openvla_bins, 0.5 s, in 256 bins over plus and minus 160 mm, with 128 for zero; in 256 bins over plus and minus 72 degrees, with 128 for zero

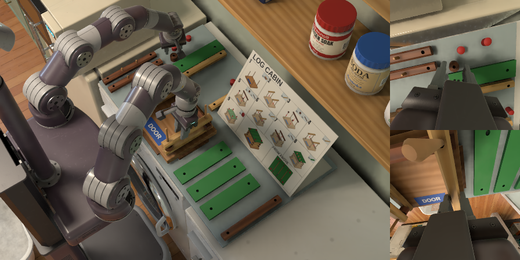R -47 7 1832, -11 59 80, 57 70 -43, 25. L -86 -317 2077, -3 26 97, 98 -20 8, 41. Base. Camera 1694, -3 -51 -86

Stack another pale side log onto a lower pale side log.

127 131 132 128 128 128 95 128 128 128 128 128 128 111 128 128 128
